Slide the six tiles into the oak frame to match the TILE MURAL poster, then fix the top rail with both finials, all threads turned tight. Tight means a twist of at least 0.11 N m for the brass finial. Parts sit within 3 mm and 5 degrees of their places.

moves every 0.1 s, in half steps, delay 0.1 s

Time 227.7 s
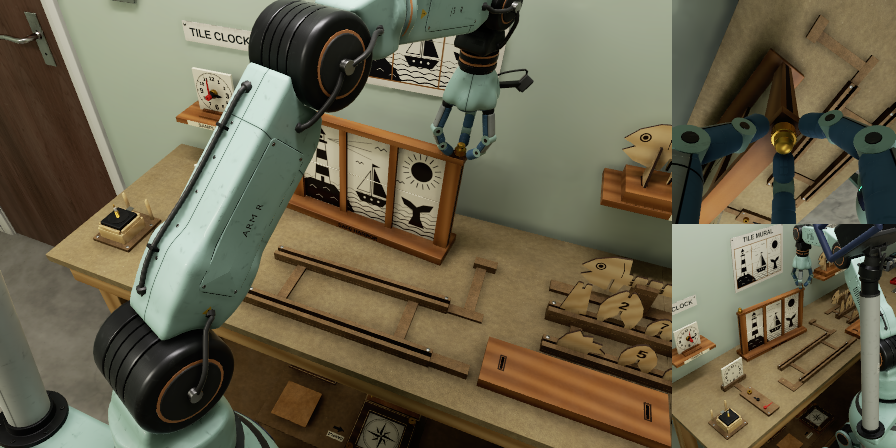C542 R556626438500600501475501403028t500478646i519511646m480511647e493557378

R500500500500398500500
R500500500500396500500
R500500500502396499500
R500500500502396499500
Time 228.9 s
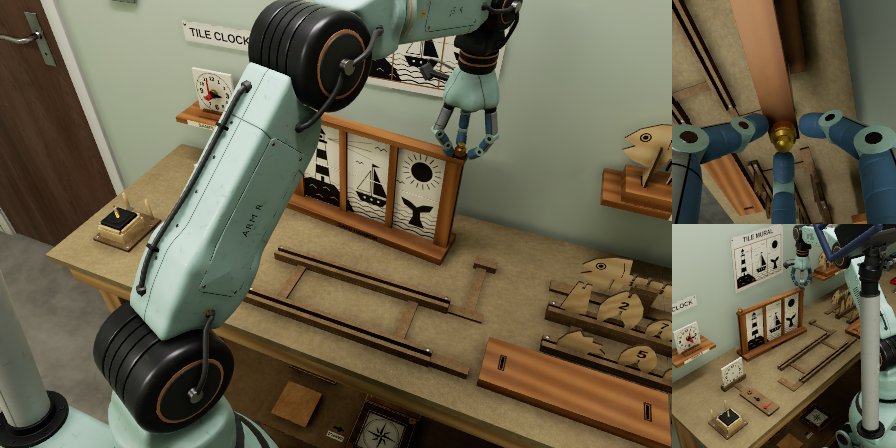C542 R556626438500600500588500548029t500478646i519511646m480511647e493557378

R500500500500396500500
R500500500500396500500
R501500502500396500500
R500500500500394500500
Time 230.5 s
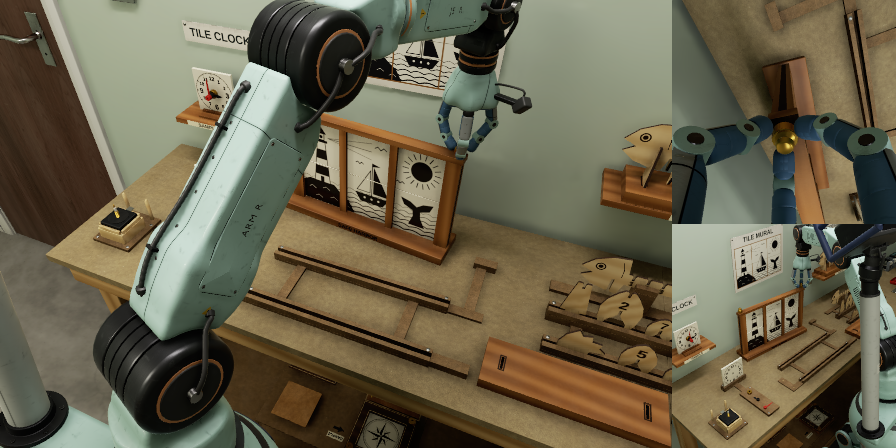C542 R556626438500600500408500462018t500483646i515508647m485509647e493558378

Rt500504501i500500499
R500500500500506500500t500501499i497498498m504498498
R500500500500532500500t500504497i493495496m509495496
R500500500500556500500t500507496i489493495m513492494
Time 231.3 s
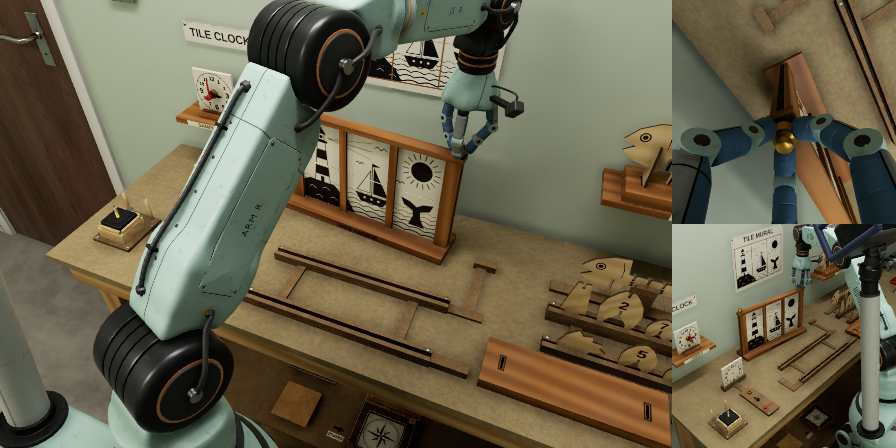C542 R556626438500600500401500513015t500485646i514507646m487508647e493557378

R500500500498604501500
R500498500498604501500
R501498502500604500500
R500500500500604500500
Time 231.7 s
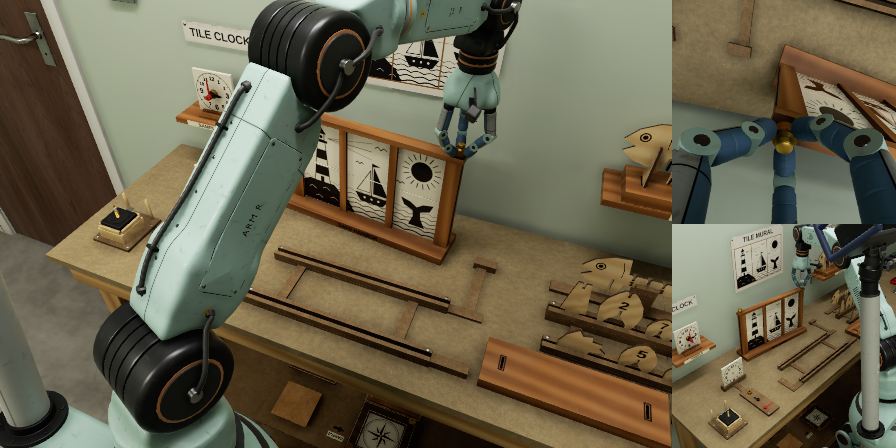C542 R556626438500600500439500579014t500485646i514507646m487508647e493557378

R502500499500606500500
R503498500500604500500
R500498500500604500500
R500500500501604502500
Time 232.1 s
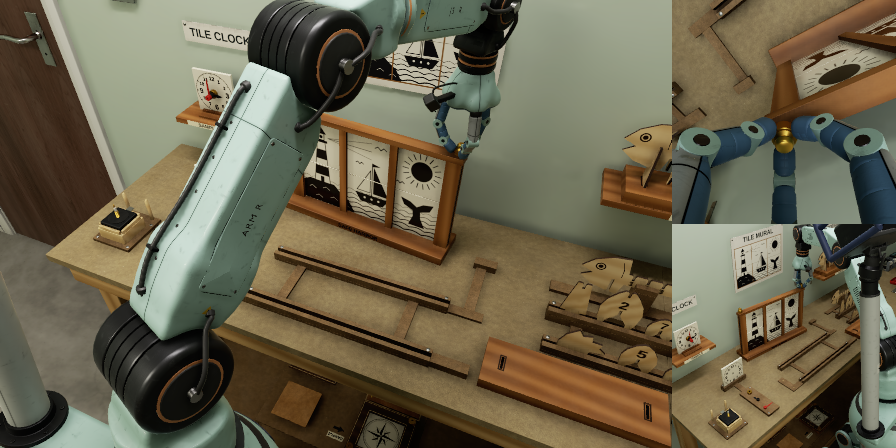C542 R556626438500600500513500599014t500485646i514507646m487508647e493557378

R500500500501606502500i488496494m510492494
R500498500500604500500
R500498500498604501500
R500500500498604501500
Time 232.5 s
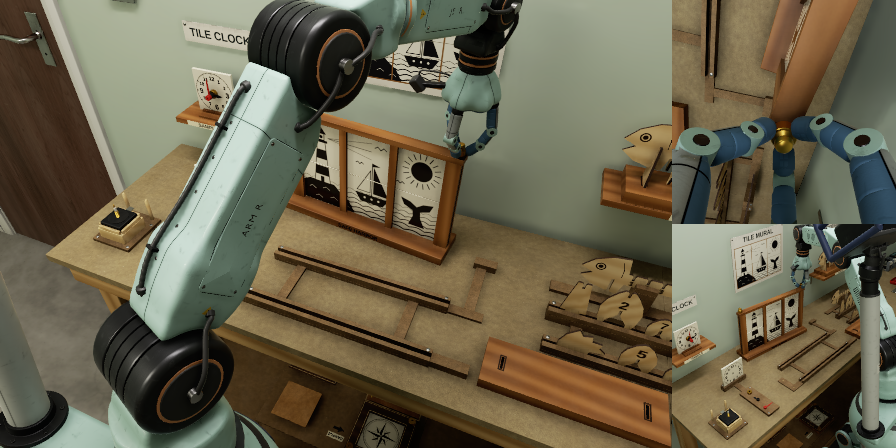C542 R556626438500600500579500561015t500484646i513507646m487507647e493557378

R502498499500604500500
R500498500500606500500
R500498500500604500500
R500498500500604500500
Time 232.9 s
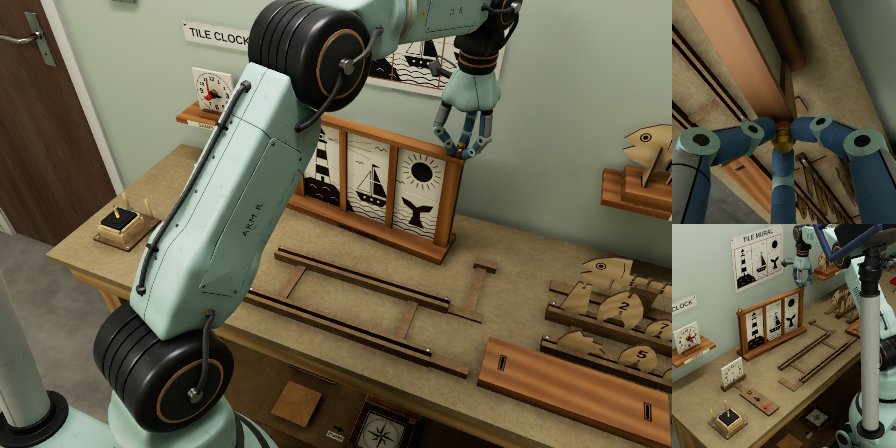C542 R556626438500600500599500487015t500484646i513507646m487507647e493557378

R500498500500604500500
R500498500500604500500
R500498500500604500500
R500498500500604500500i489496495m511494494
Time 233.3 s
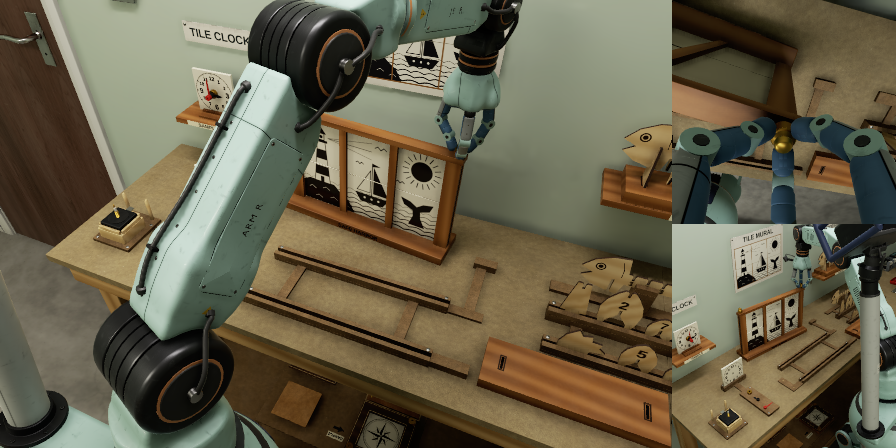C542 R556626438500600500561500421015t500484646i513507646m486507647e493557378

R501498502500604500500
R501498502500604500500
R500498500500598500500
R500498500500586500500
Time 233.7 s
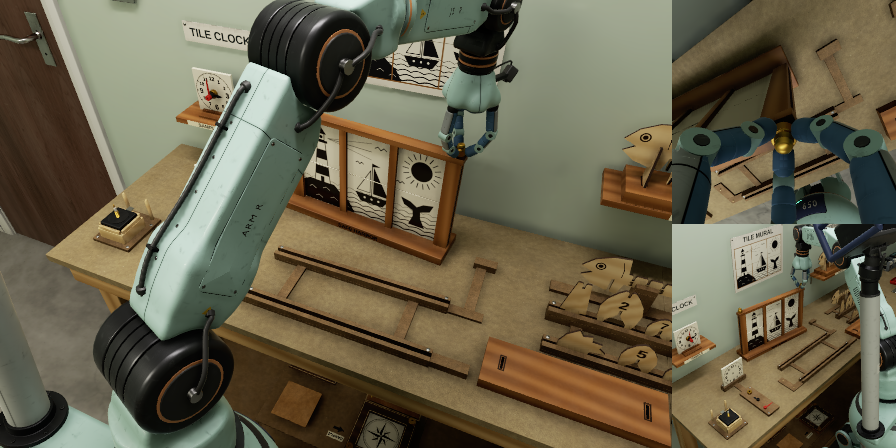C542 R556626438500600500488500401015t500485646i513508646m486508647e493557378

R500498500500566500500t500504498i495497498m506496497
R500498500500544500500t500499500i499500500m500499500
R500498500500524500500t500498500i502501500m498501500
Rt500496500i503502500m496502500
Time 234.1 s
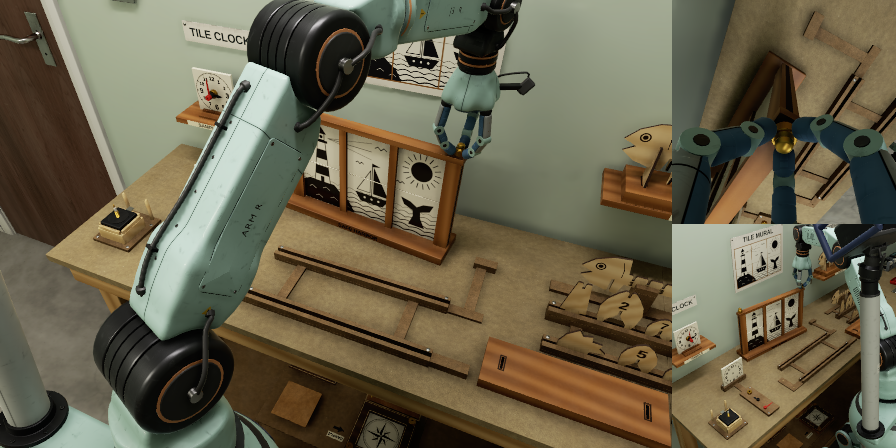C542 R556626438500600501447501415017t500484646i514508647m485508647e493557378

R500500500498502501500t500494500i505503499m495503499
hold
R500502500500500500500i503502500
hold
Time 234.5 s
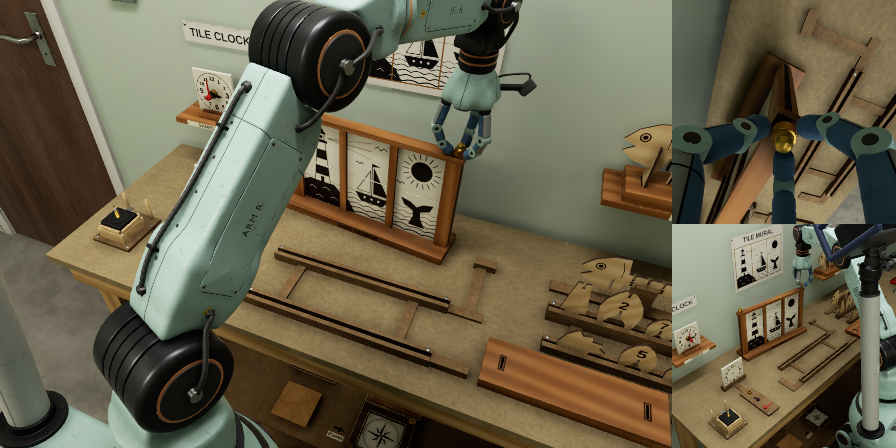C542 R556626438500600500445500416028t500478646i518511646m481511647e493557378

R500500500
R500500500500494500500
R500500500500484500500
R500498500500466500500m501500500
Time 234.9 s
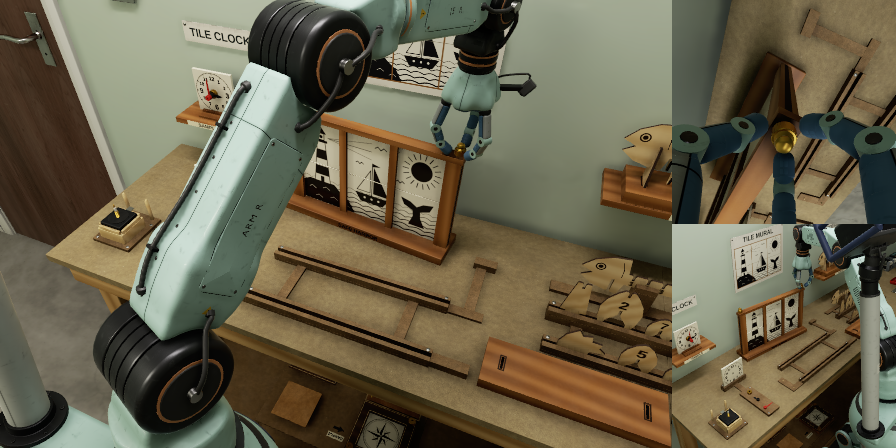C542 R556626438500600500448500414029t500478646i519511646m480511647e493557378

R500498500500444500500
R500500500500424500500
R500502500500410500500
R500500500502400499500
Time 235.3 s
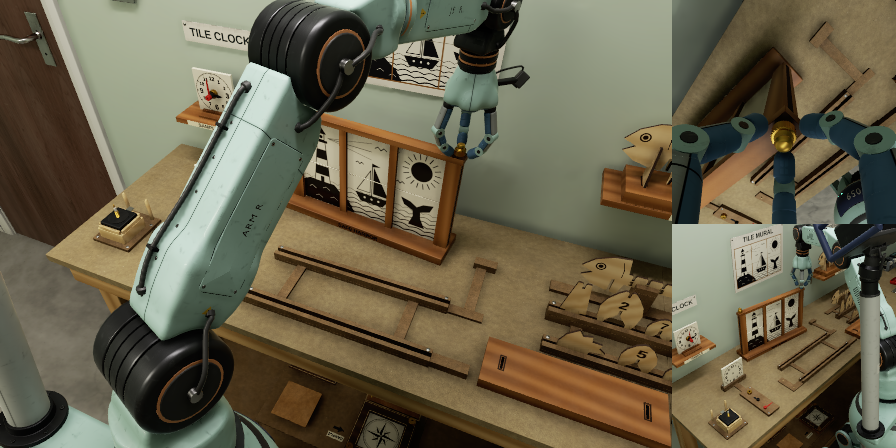C542 R556626438500600500493500400029t500478646i519511646m481511646e493558378

R500500500502396499500
R500500500500396500500
R500500500500396500500
R500500500500396500500
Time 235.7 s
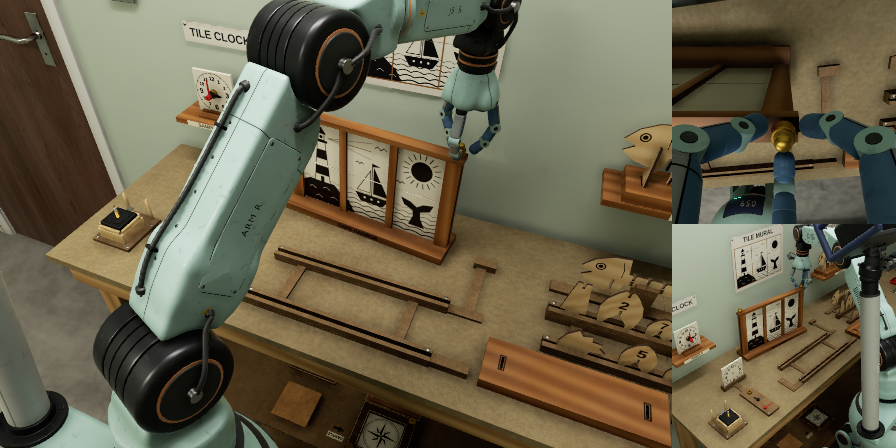C542 R556626438500600500564500424029t500478646i519511646m481511646e493557378

R500500500500396500500
R500500500500396500500
R500500500500396500500
R500500500500396500500
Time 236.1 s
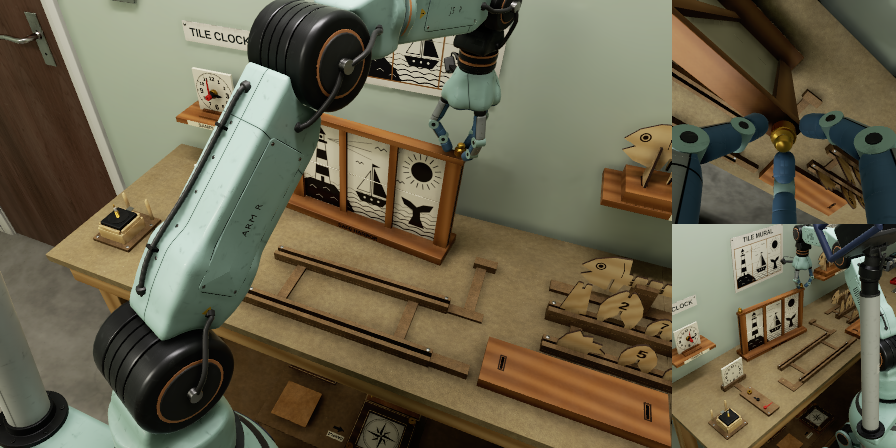C542 R556626438500600500600500492029t500478646i519511646m481511646e493557378

R500500500500396500500
R500500500500396500500
R500500500500396500500
R500500500500394500500
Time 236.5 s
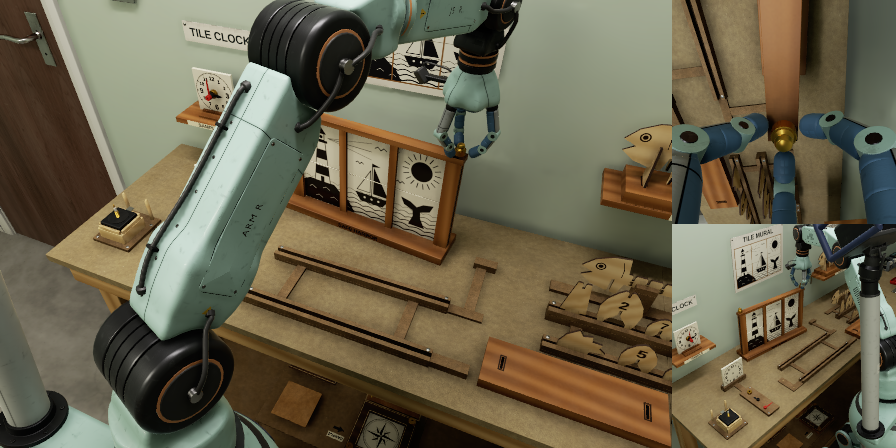C542 R556626438500600500577500564029t500478646i519511646m481511646e493557378

R500500500500396500500
R500500500502398499500
R500500500502396499500
R500500500500394500500
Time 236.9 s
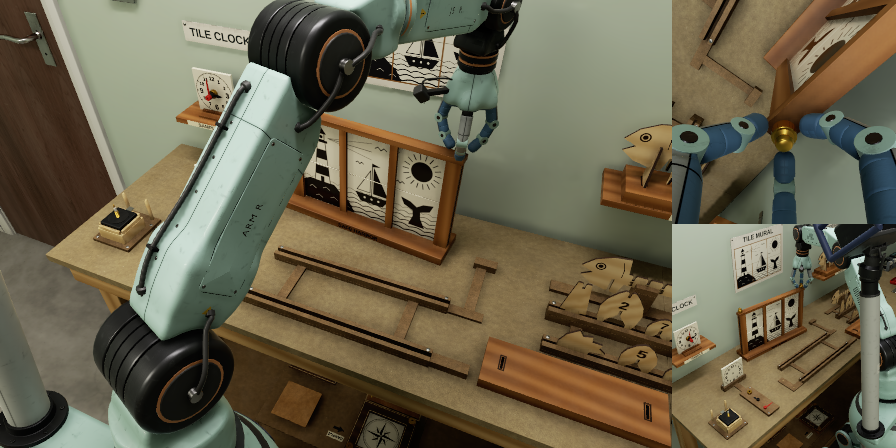C542 R556626438500600501509499600029t500478646i519511646m481511646e493557378

R500500500500394500500
R501500502500396500500
R500500500500396500500
R500500500500398500500
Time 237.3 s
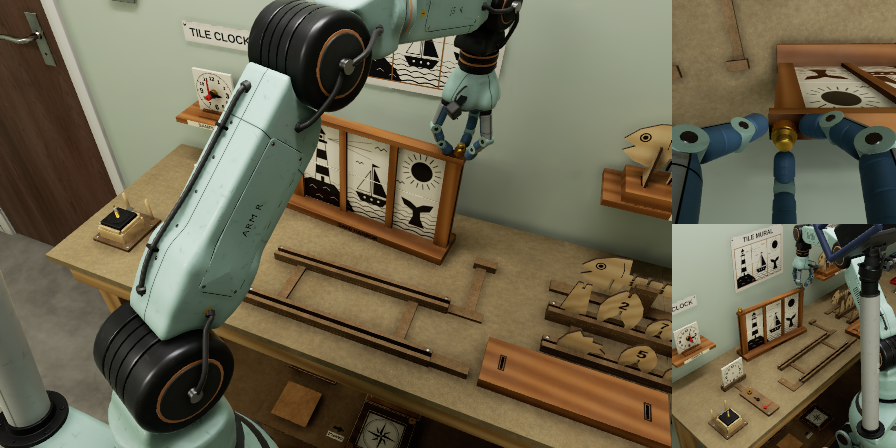C542 R556626438500600500435500576029t500478646i519511646m481511646e493558378

R500500500502396499500
R500500500502396499500t500504500i496497500m504497500
R500500500502396499500
R500500500499404498500t500504500i496497500m504497500
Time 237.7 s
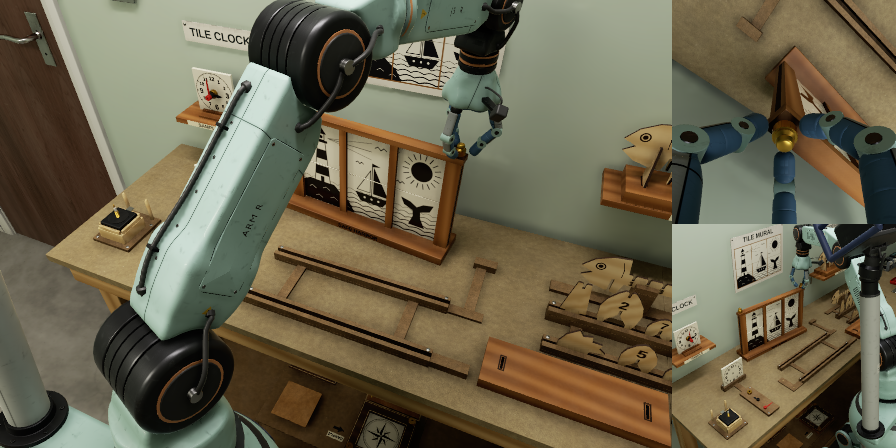C542 R556626438500600501400500509025t500479646i518510647m482510647e493557378

R500500500499416498500t500504500i496497500m504497500
R500500500500434500500t500504500i496498500m504498500
R500500500500456500500t500504500i499500500m501500500
R500500500500482500500t500500499i498499499m502499499
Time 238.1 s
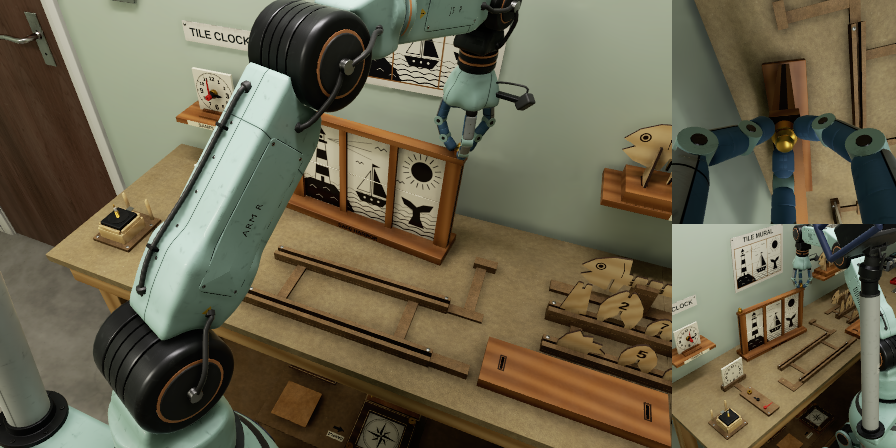C542 R556626438500600500412500453017t500484647i514509647m485508647e493558378

R500500500500508500500t500503499i494496497m507497497
R500500500500532500500t500506497i490493495m511494495
R500500500500556500500t500508496i488492493m513493493
R500500500500576500500i488494494
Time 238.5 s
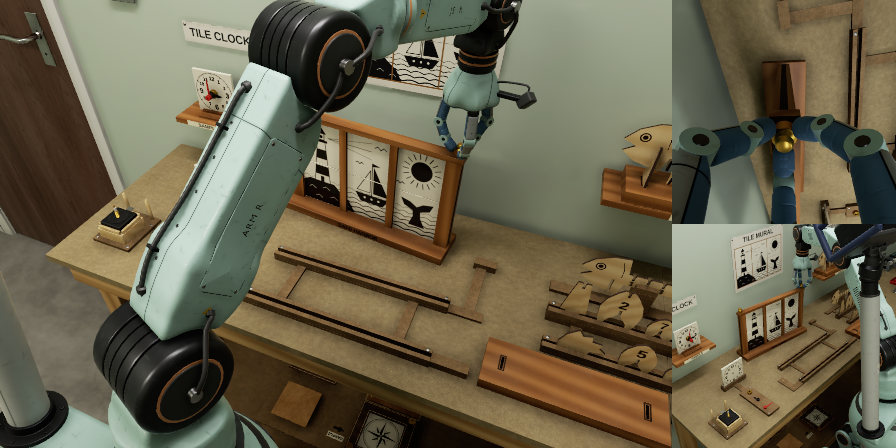C542 R556626438500600500407500464015t500485646i514507647m487508647e493558378

R500500500500592500500m511493494
R500498500500602500500t500507497
R502498499500602500500
R502500499500604500500
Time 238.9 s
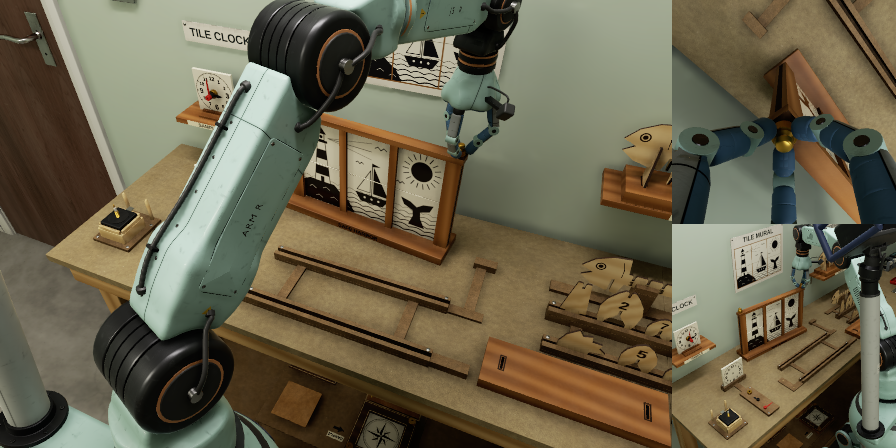C542 R556626438500600500405500532015t500485646i514507647m487507647e493557378

R500500500500606500500
R500498500500604500500
R500498500498604501500
R500500500500604503500
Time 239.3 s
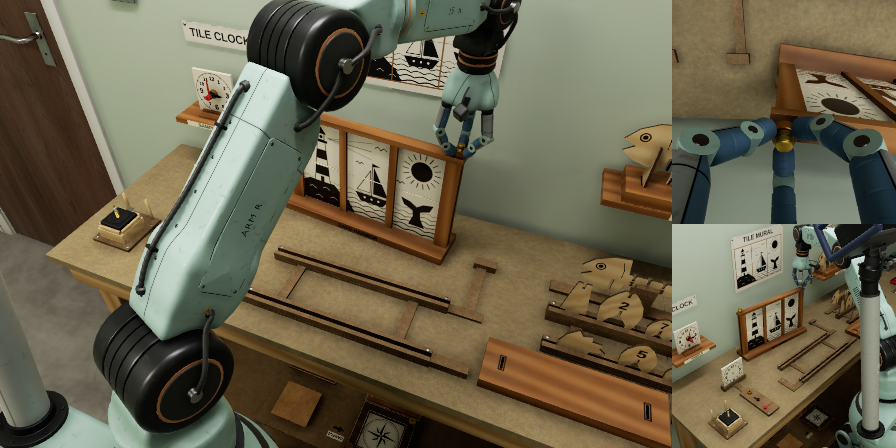C542 R556626438500600500456500590015t500485646i514507647m487507647e493557378

R500500500500604500500
R500498500500604500500
R500498500500606500500
R502498499500604500500
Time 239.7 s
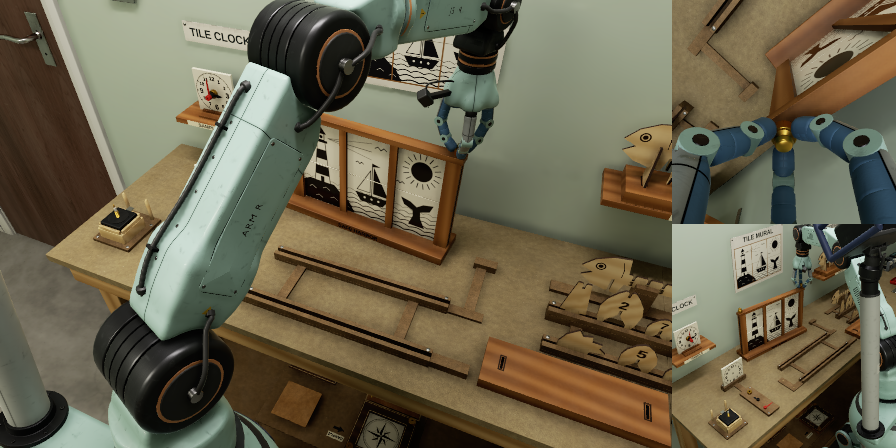C542 R556626438500600500532500595015t500484646i513507647m487507646e493557378

R500498500500604500500
R500500500500606500500
R500498500500604500500
R500498500500604500500
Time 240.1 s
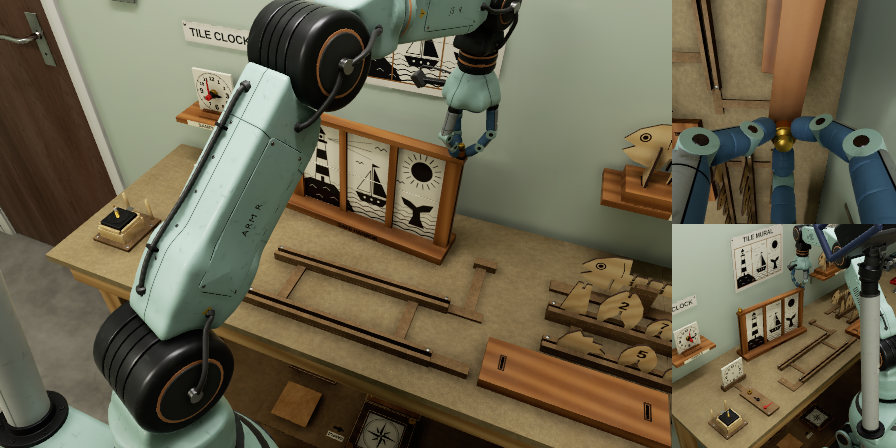C542 R556626438500600500590500544015t500484646i513507647m487507646e493557378

R500500500501604502500
R500498500501604502500
R500498500498604501500
R500498500498604501500
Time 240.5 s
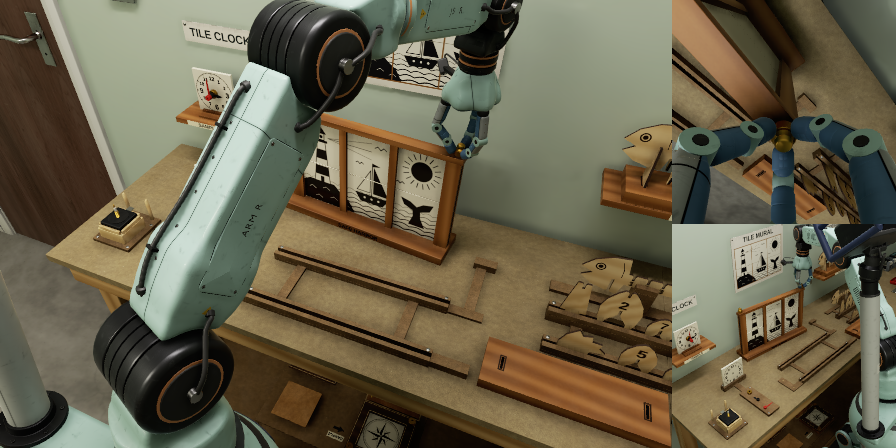C542 R556626438500600501595500468015t500484646i513507647m487507647e493557378

R500498500500606500500
R500498500500604500500
R500498500500604500500
R501498502500604500500
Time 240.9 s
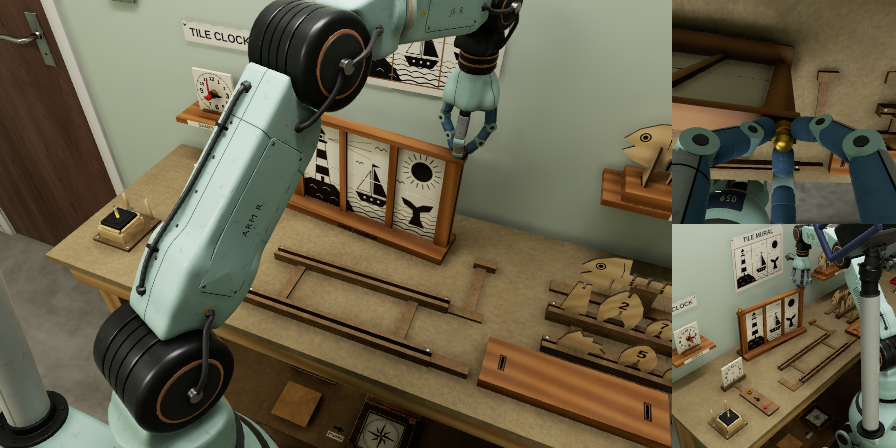C542 R556626438500600500545501410015t500484646i513507647m486507647e493557378

R500498500500604500500
R500498500500598500500
R500498500498586501500
R500498500498566501500t500504498i494497497m506496497
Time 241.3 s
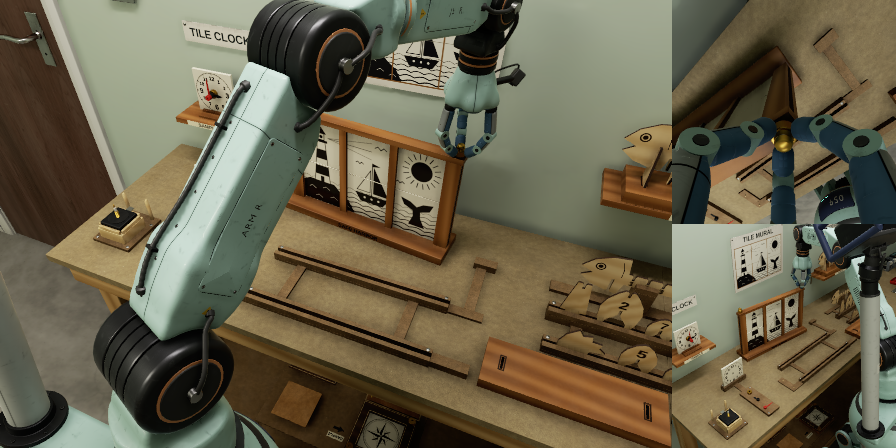C542 R556626438500600501472501404015t500485646i513507647m486507647e493557378

R501498502500542500500t500501500i499500500m500500501
R500498500500524500500t500498500i502501500m498501500
R500500500500510500500t500495500i503502500m497502500
Rt500493500i505503499m495503499
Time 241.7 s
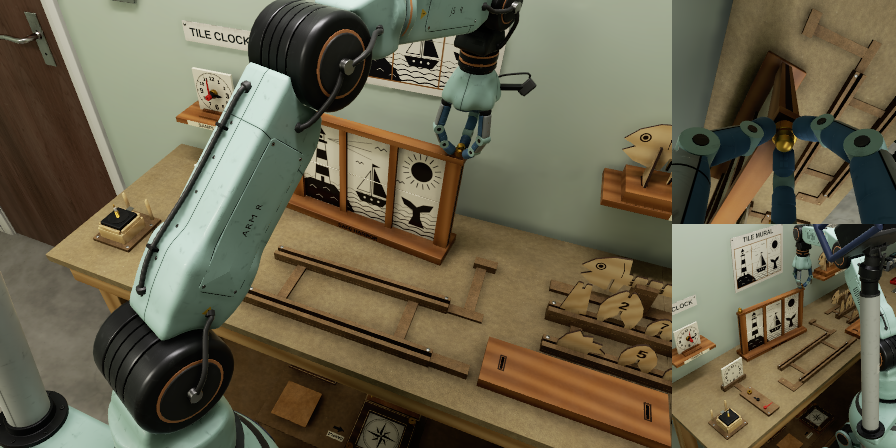C542 R556626438500600501446500416018t500483646i515508647m485508648e493557378

R500500500t500495500m495503499
Rm497502499
R500500500500494500500m499501500
R500502500500484500500
